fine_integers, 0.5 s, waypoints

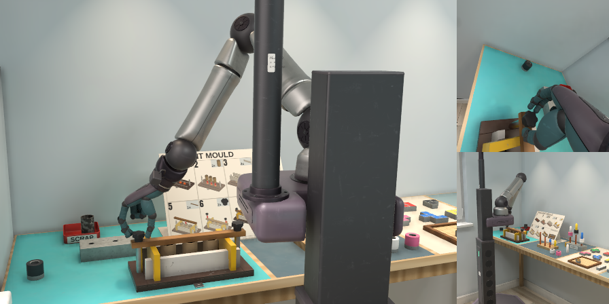R 282 408 127, 0 0 -100, 37 93 -1, 36, tips 15 22 124, 24 72 125, 6 73 126, -10 40 66, -21 39 60. Base. Camera -937 355 565, 97 -14 -19, -14 -99 1
28242,40756,12656,-5954,-30835,78,3601,1504,2159,12402,2371,7220,12534,586,7301,12557,-973,4002,6585,-2128,3947,5969,0,0,0

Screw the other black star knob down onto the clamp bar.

28325,40642,12692,-657,-31391,104,3572,1520,2153,12399,2375,7225,12532,583,7296,12561,-979,3995,6550,-2077,3951,5903,16,6,-7
